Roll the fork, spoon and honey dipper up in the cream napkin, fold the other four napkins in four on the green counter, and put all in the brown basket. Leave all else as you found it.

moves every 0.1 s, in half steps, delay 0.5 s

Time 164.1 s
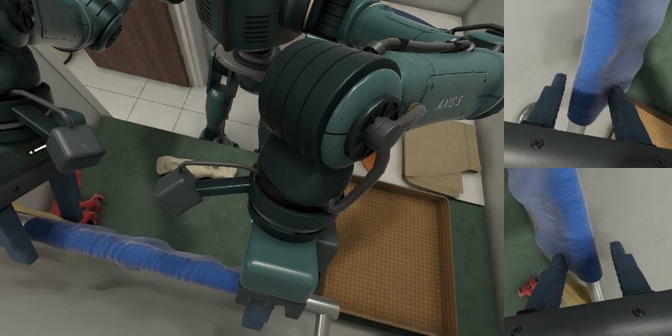C569 R444570253485581443480441422047e432571341 L501572238485581443520559579046e571554301

hold
L500500502
L500502502
L500502504
L500504504
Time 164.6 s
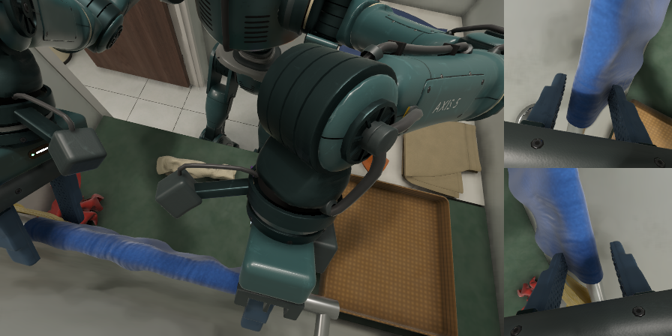C569 R444570253486581443480441422047e432571341 L501572238485581443520559579046e571554301

L502502504
L502502504
L500502504
L500502502
L502504502
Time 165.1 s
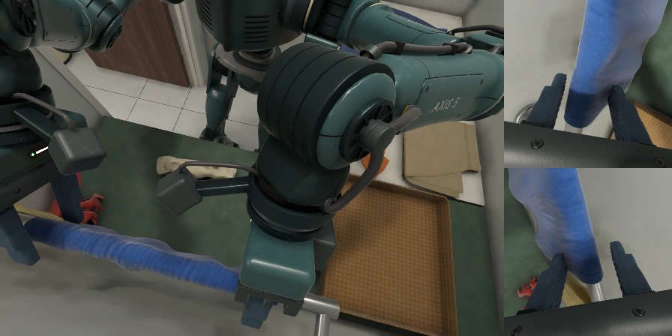C569 R444570253486581443480441422047e432571341 L501573239485581443520559579046e572555301

L502504504
hold
L500500500
hold
hold
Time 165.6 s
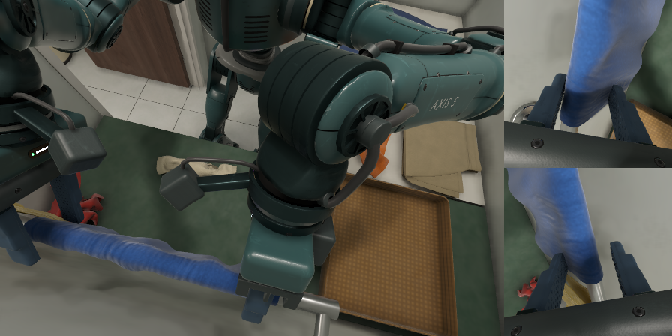C569 R444570253486581443480441422047e432571341 L501573239485581443520559578046e573555302

hold
hold
hold
hold
hold
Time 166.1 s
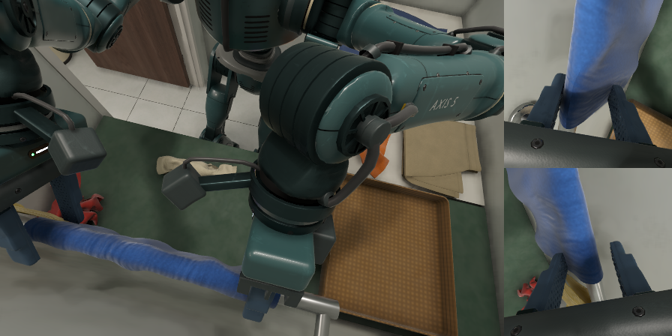C569 R444570253486581443480441422047e432571341 L501573239485581443520559579046e573555302

hold
L500498502498502498500
L500494504
L500492506500500500500
L500494506
L502494506
L502494506
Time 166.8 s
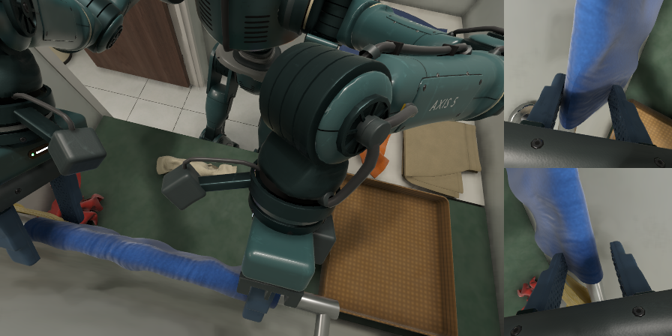C569 R444570253486581443480441422047e432571341 L501573239486581443520559578046e573555302

L502494506
L500494506
hold
L500498504
hold
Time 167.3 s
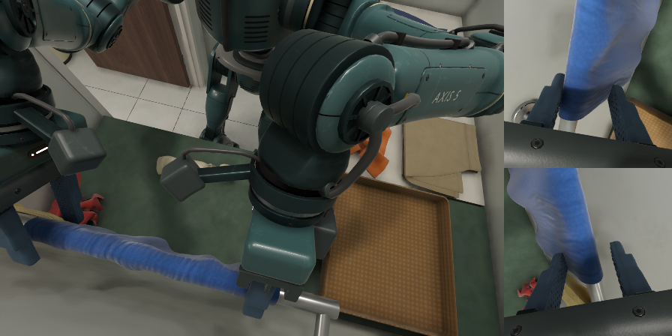C569 R444570253486581443480441422047e432571341 L501572241486581443520559578046e573554302

hold
hold
hold
hold
R500500500500500500496 L500500500500500500497
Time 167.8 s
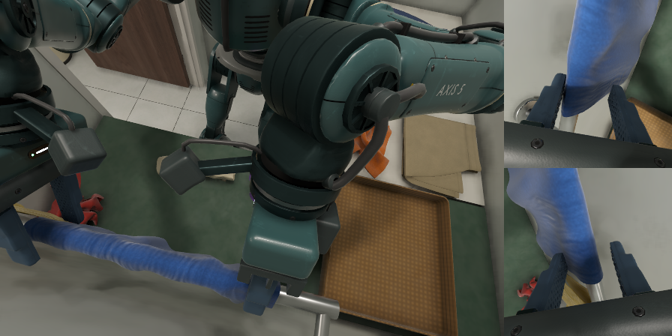C569 R444570253486581443480441422047e432571341 L501571242485581443520559578046e573554302

R500500502500500500491 L500498498500500500491
R502498502 L500496496
R502498502500500500495 L500498498502500498496
R502498502 L500496496
L500496494502500500500
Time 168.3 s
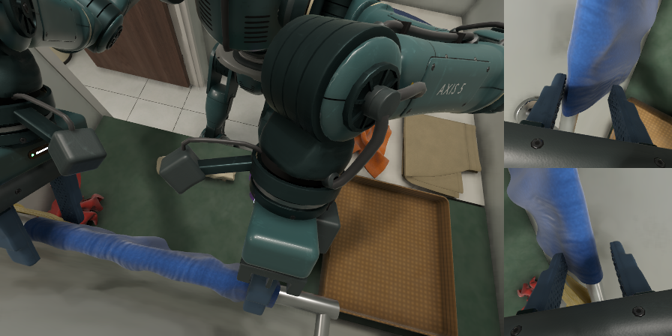C569 R444570253486581443480441422047e432571341 L501571242485581443520559578046e573554302

R500500502
L500498496500500500497
hold
hold
hold
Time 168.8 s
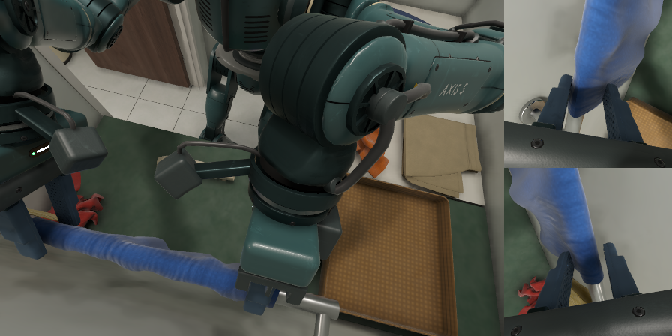C569 R444570253486581443480441422033e432571341 L501570240486581443520559578034e572553302

R500500500500500500497 L500500500500500500497
R500500500500500500496 L500500500500500500496
R500500500500500500497 L500500500500500500497
hold
R500500500500500500497 L500500500500500500497
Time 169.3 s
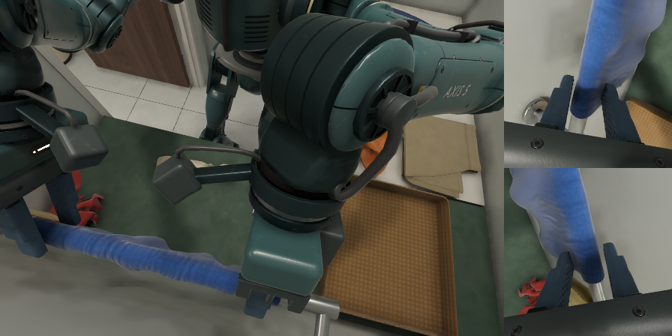C569 R444570254486581443480441422033e432571341 L501569240486581443520559578031e571553302

hold
R500500500500500500497 L500502502500500500497
hold
R500500500502500500497 L500502504502500500497
hold
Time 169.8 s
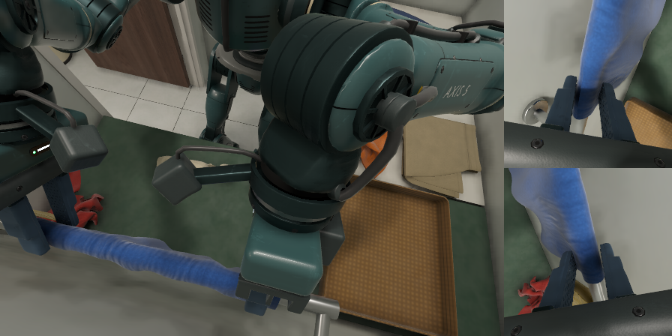C569 R444570254486581443480441422025e432571341 L501569239486581443520559578023e571553302

hold
hold
hold
hold
hold
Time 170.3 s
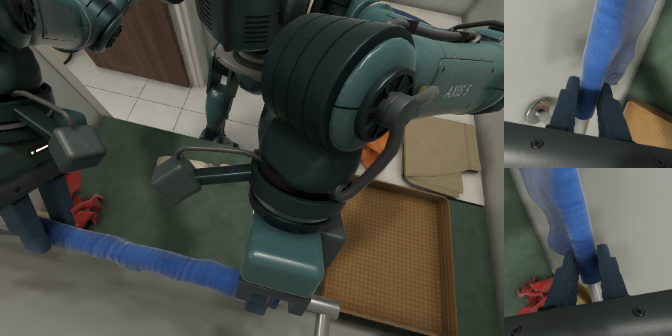C569 R444570253485581443480441422021e433570341 L501569239485581443520559578020e571553302

hold
hold
hold
hold
hold
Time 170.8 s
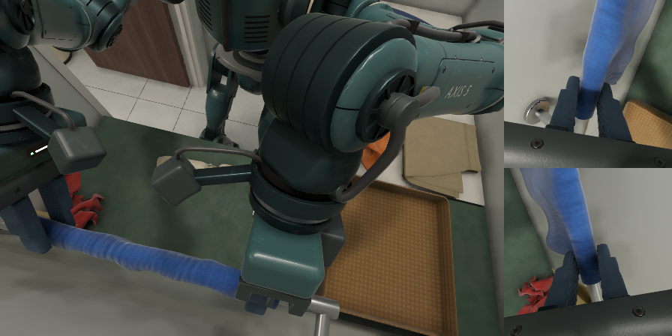C569 R444570253485581443480441421021e433570341 L501569239485581443520559578020e571553302

R502498504 L500500506
R502496506 L502498508
R502494508 L502494510
R502492508 L502492512
R502492508 L502492512
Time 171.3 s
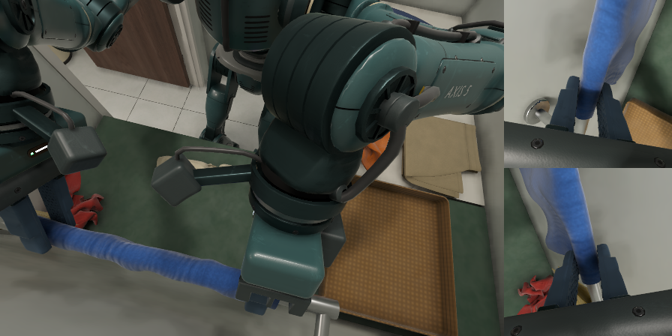C569 R444570253485581443480441421021e433570341 L501569239485581443520559578020e571553302

R504490510 L502492512500500498500
R504490510 L502492512
R504490510 L500492512
R502492508500500500497 L500494512
R500494506 L502496510
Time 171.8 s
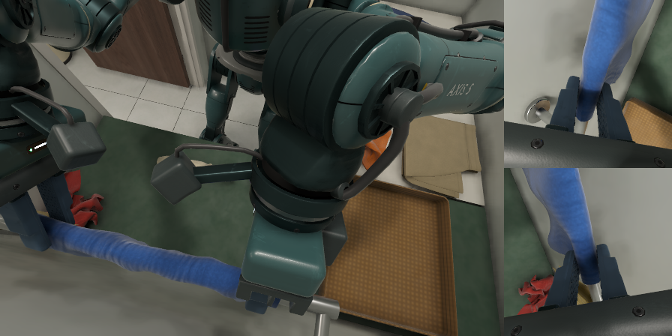C569 R445569254486581443480441421020e433570341 L501568240485581443520559578020e572553302

R500496504 L502498506502500498497
R500496502500500500497 L502500504
R502496502 L500500504502500500497
R502496502500500500497 L500498504
R502496502 L500498502502500500497
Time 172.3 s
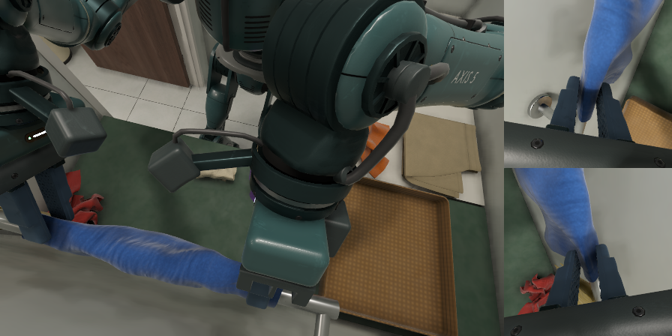C569 R445567256486581443480441422017e432569342 L502566241486580442520559578018e572552303

R500496502500500500497 L500496502
R500496502 L500498502500502500497
R500498502500500500497
hold
L500502498500500500497
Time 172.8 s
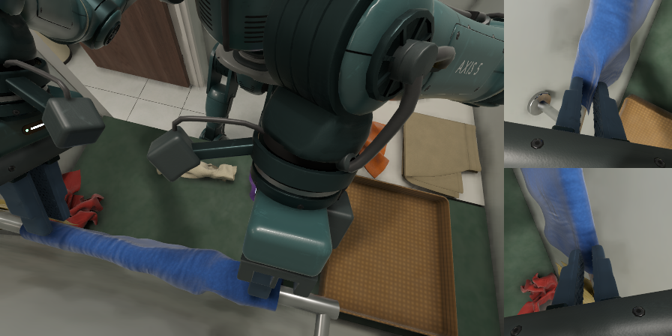C569 R445566257486581443480441422011e432569342 L502565243486581443520559578010e571552303

L500500500
L500502498
hold
hold
L500502498500500500508
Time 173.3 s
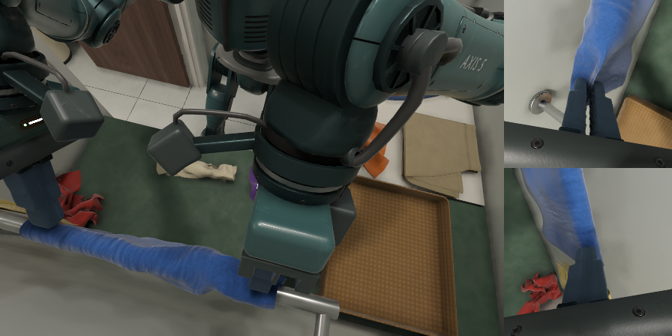C569 R446565257486581443480441422000e432569342 L502564243486581443521559578003e572551303

hold
L500500498500500500490
L502498500498500500500
L502496504
L504494508496500502500
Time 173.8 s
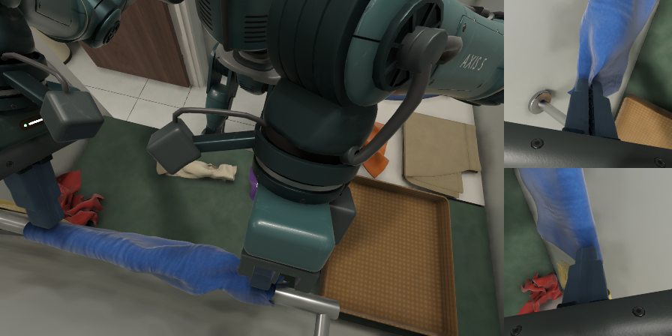C569 R445565257486581443480441422000e432569342 L502564243486581443521558578002e572551303

L506494510494500502500
L506496510494500502500
L504500510496500502500
L502504510494500502500
L502508510492500502500
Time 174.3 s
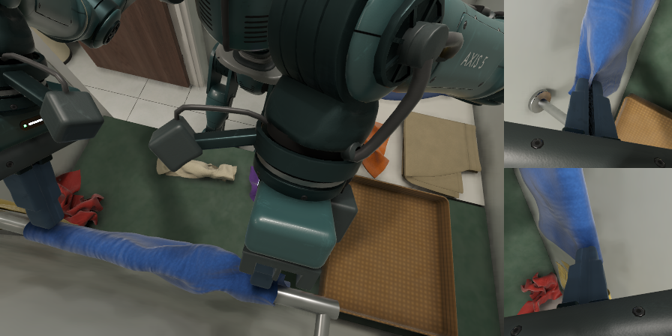C569 R445566257486581443480441422000e432569342 L502564244486581443521559578002e573551303

L502510508494500502500
L502514508494500502500
L502514506494500502500
L502514504492500502500
L500514504492500502500
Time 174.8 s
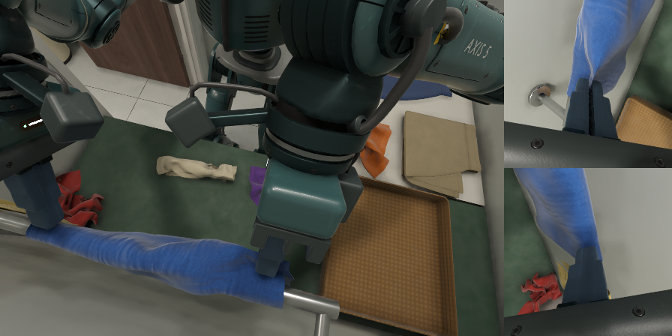C569 R445566257486581443480441422000e432569342 L503564247484577438519564574002e577553304

L500512502492500502500
L500512502490500502500
L500512500490500502500
L502512500492500504500
L500514500492500504500
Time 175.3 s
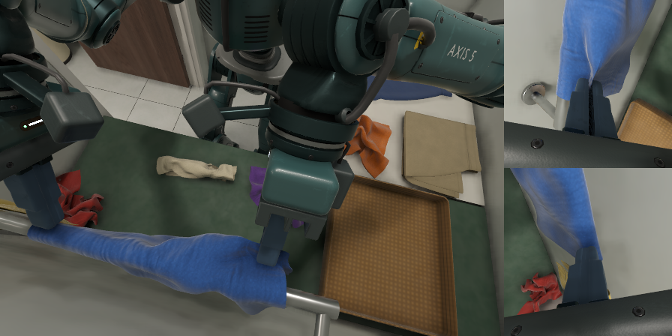C569 R446566257486581443480441422000e432569342 L504567248483572433518569570002e581555305

L500512500492500502500
L500510500492500500500
L500508500494500500500
L500506500
L500502498498500502500
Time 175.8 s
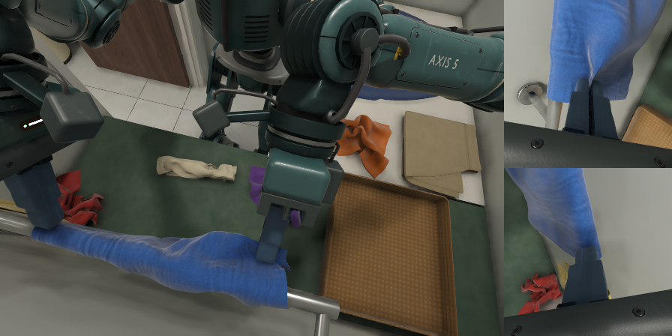C569 R445566257486581443480441422000e432569342 L504570249481566427516575564002e584558305

hold
L500500500500500500500
hold
hold
hold
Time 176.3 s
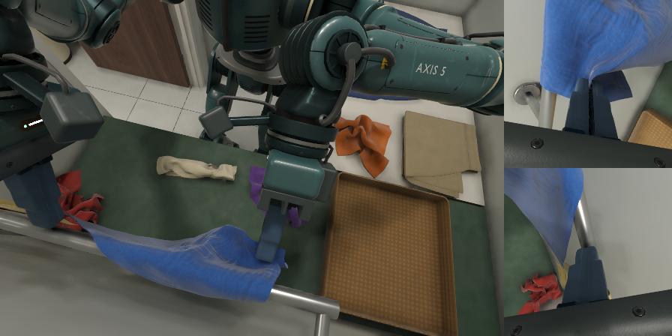C569 R445566257486581443480441422000e432569342 L504573249481562424515579560002e586560305

hold
hold
hold
hold
hold
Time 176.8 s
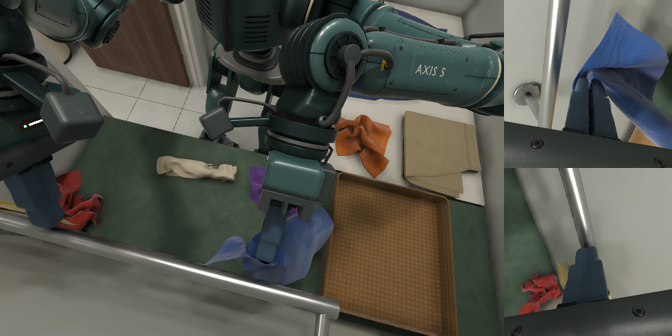C569 R445566257486581443480441422000e432569342 L504573249481562424515579560002e585560305

hold
hold
hold
hold
hold
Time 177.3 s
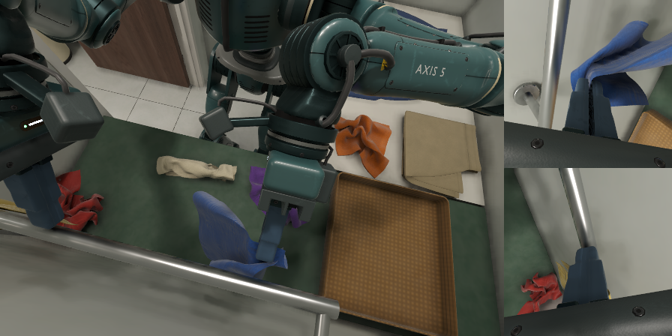C569 R445566257486581443480441422000e432569342 L504573249481562424515579560002e585560305

hold
hold
hold
hold
hold
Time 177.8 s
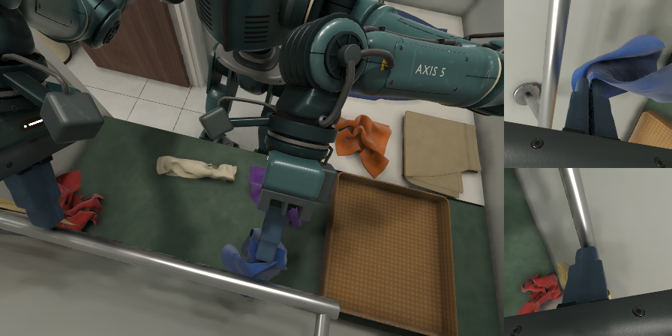C569 R445566257486581443480441422000e432569342 L504573249481562424515579560002e585560305

hold
hold
hold
hold
hold
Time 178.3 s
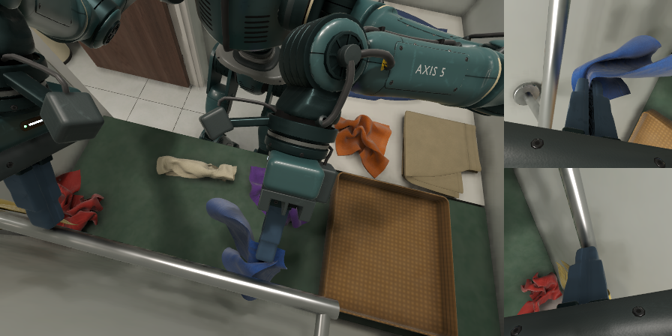C569 R445566257486581443480441422000e432569342 L504573249481562424515579560002e585560305

hold
hold
hold
hold
hold
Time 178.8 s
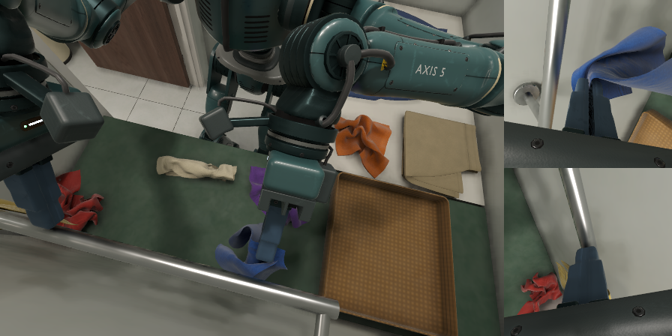C569 R445566257486581443480441422000e432569342 L504573249481562424515579560002e585560305

hold
hold
hold
hold
hold
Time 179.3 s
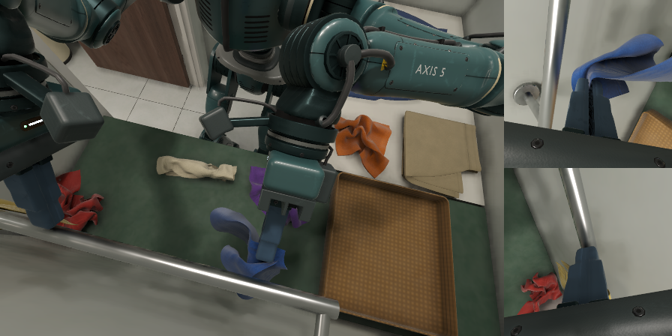C569 R445566257486581443480441422000e432569342 L504573249481562424515579560002e585560305

hold
hold
R500498522494498500508 L502494506
R500498544490496502517 L504490514
R499500566484494504500 L506484522
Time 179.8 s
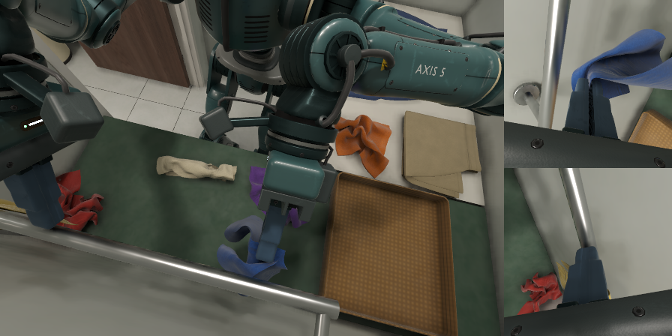C569 R445566257486581443480441422000e432569342 L504573249481562424515579560002e585560305

R501498580480494504517e438562513 L506482524
R499500578478492504500e428544523 L508482524e508488510
R497502566480492504509e422524533 L506482522
R494508552482494496500e430520533 L502484520
R494516536488494484506e444524531 L500488516
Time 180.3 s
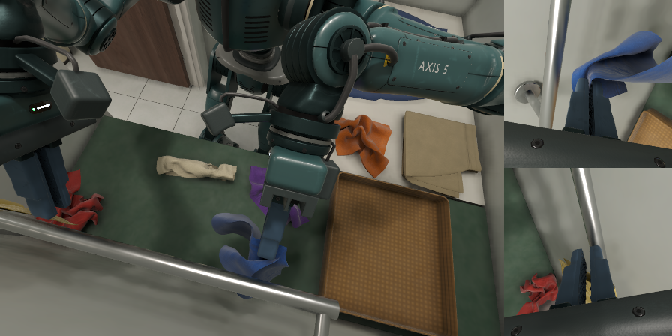C569 R446565263486578438482437425016e424577342 L505571250481562424515579560002e586559306

R494534524492494476500e446534534 L494488514
R492550518492494472505e448552538 L486488514
R490562516492496470500e454572542 L480488516
R490574514494496470506e468588542 L478492516
R494580512494496470500 L476490516
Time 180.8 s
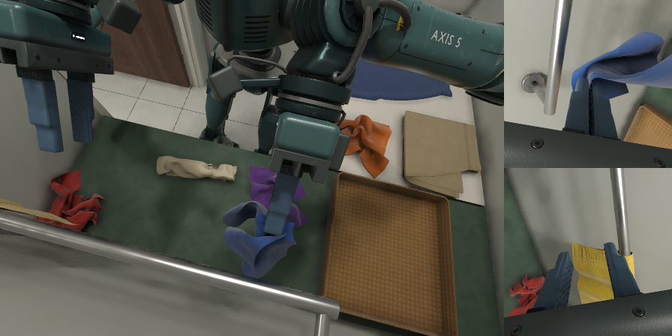C569 R445566281490564424486423438039e406586350 L506567257481562424515579560002e588557308

R494584512492496470506 L474492516
R496582512492496472500 L474494516
R500580510492496472503 L474496514
R502572510496496470500 L478496512
R504566512500496470500 L480498512
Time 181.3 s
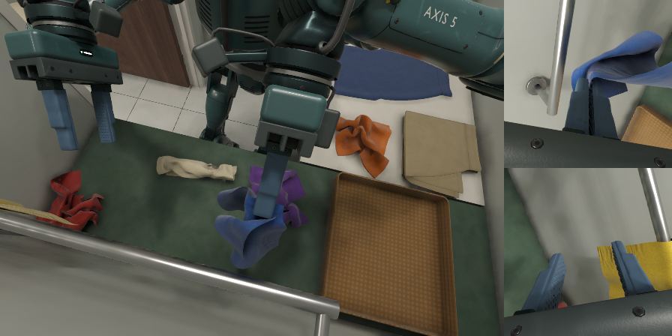C569 R443582286510558419468425442052e395607361 L502564261481562424515579560002e583553307

R508562512502496472500 L482500512
R508560512504494472500 L482500510
R508560512508494470500 L482500510
R508560512508496470504e518542548 L482500510
R508558512508496472500e520540548 L484500508
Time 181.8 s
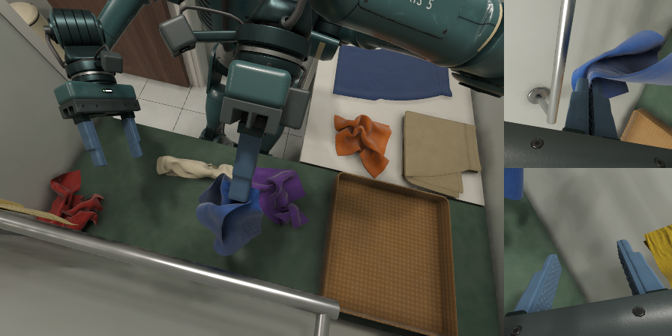C569 R442603289527548417450433445061e393629379 L495563265481562424515579560002e577550306

R508556512508494472500 L484500508
R508558512508494470500 L484502508
R508556514506496470500 L484500508
R508554514506496472500 L484500508
R508552512508496472504 L484500508
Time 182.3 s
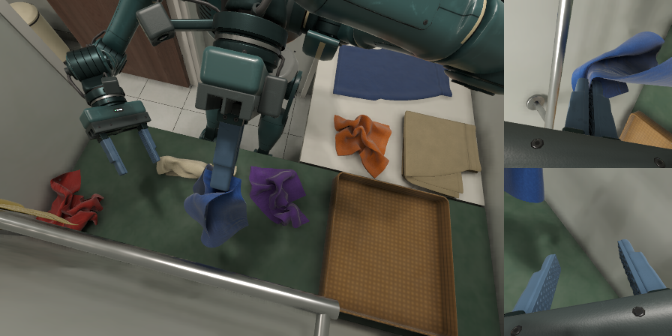C569 R445619292543543420437451440065e397641392 L490563268481562424515579560002e573548305

R508552512508496472500 L484500508e486488504
R508550512506494472500 L486500506
R508546510506494474500 L488498506
R508540508506496476500 L488500504
R508530508506498482500 L490500502
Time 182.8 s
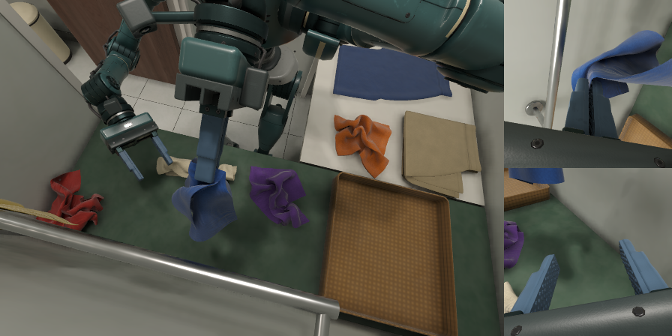C569 R447635296557534425429474434065e401648404 L486563270480562424515579560002e569547304

R504520506504498488500 L494500502
R502512502502498492500
hold
R500500500
hold
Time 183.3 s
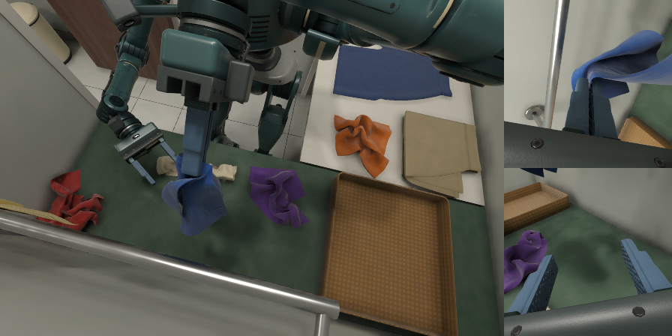C569 R449647299567523430428496430069e407653410 L482563271480562424515579560002e565545305

hold
hold
hold
hold
hold
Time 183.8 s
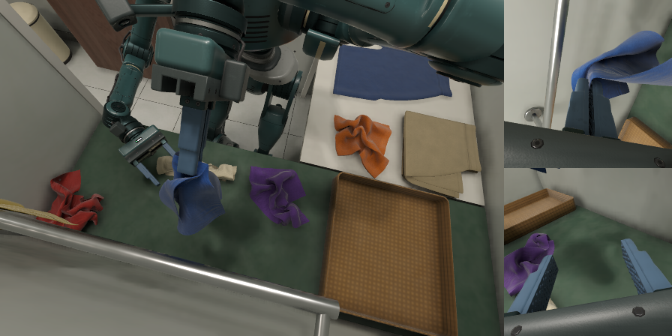C569 R450649299569521431429500430069e408653410 L481563272480562424515579560002e565545305

hold
hold
hold
hold
hold
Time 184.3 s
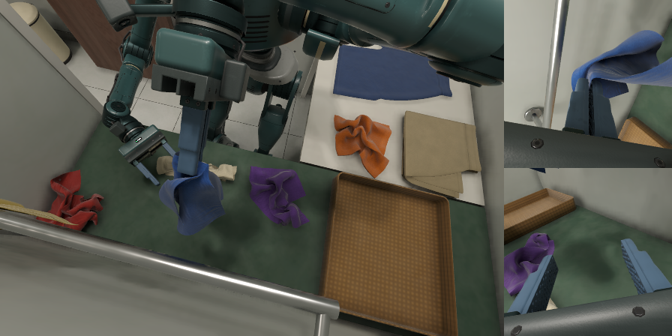C569 R450649300569521431429500430069e408653410 L481563272480562424515579560002e565545305

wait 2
Re482490502
Re462476502
Re452468500
Re454468498
R504498498496500498500 L500498500
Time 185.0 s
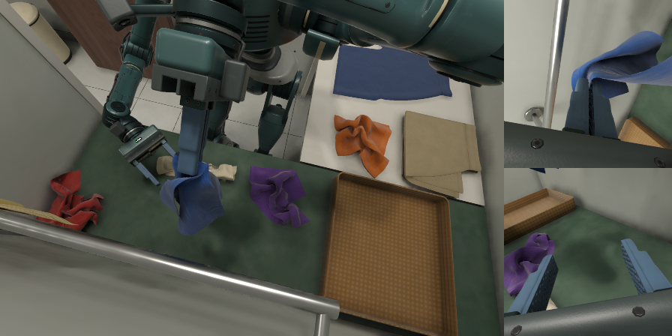C569 R450649299569521431429500430069e408653410 L481563272480562424515579560002e565545305

R512492494492498492500e506504496 L500494500
R522486488488498486500 L500490500
R528482482484496480500 L500486500
R530480480480496478500 L500484500498500500500
R530478480480496478500 L500484500
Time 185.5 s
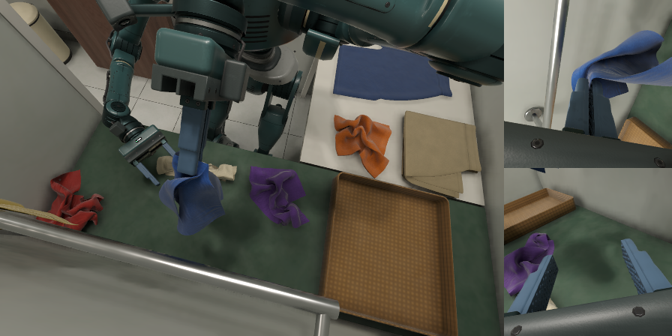C569 R450649299569520430429500430069e398647410 L481563272480562424515579560002e565545305

R532478482480494478500 L498484500
R532478482480494478500 L498484500
R530478482480496478500 L500486500
R530478482480496476500 L500486500
R530480482480496476500 L500484500
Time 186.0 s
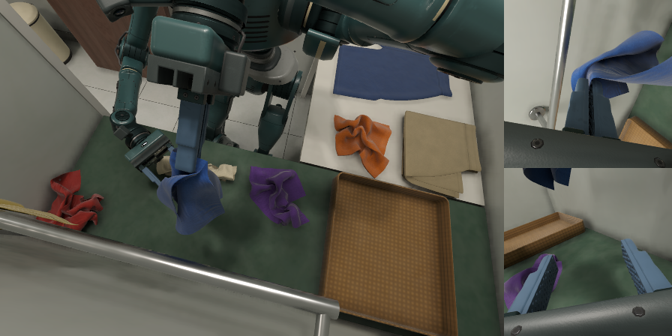C569 R456644295572499431431501428069e411654406 L482560271481561424515579559002e565544305

R530480482480496478500 L500484500
R528478484480496480500 L500486500
R528478484480496478500 L500484498
R526482484482496480500 L500486498
R524484486484496482500 L500488500
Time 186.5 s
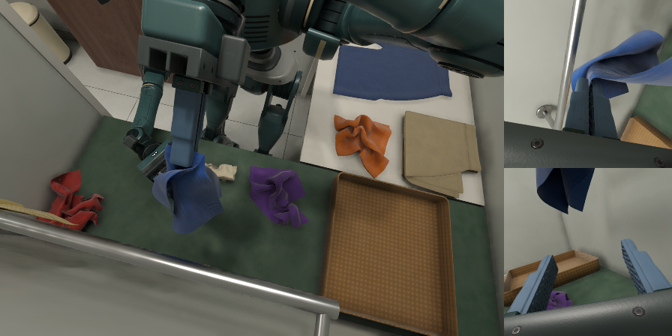C569 R465638290572470438435501424069e429659398 L481555272480561423515579559002e564542306

R518488490488496486500e520490470 L500490500
R512490492492498490500e504492478 L500492500
R508494496496498494500
hold
hold
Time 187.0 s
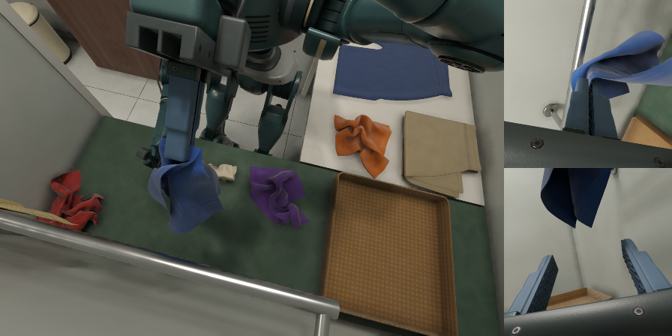C569 R472633286566446448438500421069e443658388 L481551271480561424515579559002e563541307

hold
hold
hold
R498500500 L500498500500496500500
R496498500498500498500 L498498500500492500500
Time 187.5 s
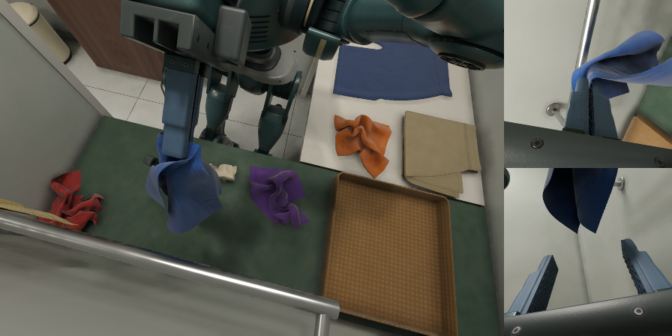C569 R475631284563439452440500420069e443657385 L481550271480561423515579559002e563541307

R492496500 L496498500498490500500
R492494500498500498500 L498496500498486500500
R492492502498500498500 L498496500500484500500
R494494502498500498500 L496496500500484500500
R492494502498500496500 L496496498500486500500
R492494500 L496496498500486500500e478486510
